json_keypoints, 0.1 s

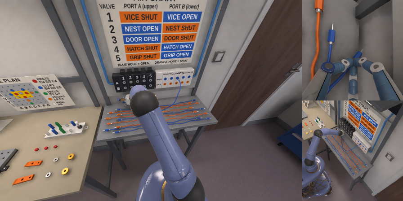R 683 237 38, 52 45 -72, 84 -42 35, 1, tips 0 -7 146, 7 5 147, -8 7 147. Base. Head -10 41. Camera 23 136 616, 74 -13 -66, -18 -98 0
{"arm": {"points": [619.9, 183.3, 124.5, 674.0, 241.5, 33.8, 691.9, 232.4, 41.3], "thumb": [0.0, -7.3, 146.4], "index": [6.6, 5.3, 146.6], "middle": [-8.2, 6.6, 147.0]}, "base": [0.0, 0.0, 0.000], "head": [-0.176, 0.717]}

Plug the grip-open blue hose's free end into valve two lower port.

{"arm": {"points": [608.9, 181.5, 127.6, 667.0, 238.1, 38.5, 683.4, 229.1, 45.7], "thumb": [0.0, 1.5, 141.6], "index": [6.8, 4.4, 146.6], "middle": [3.8, -2.5, 139.1]}, "base": [0.1, 0.0, 0.000]}
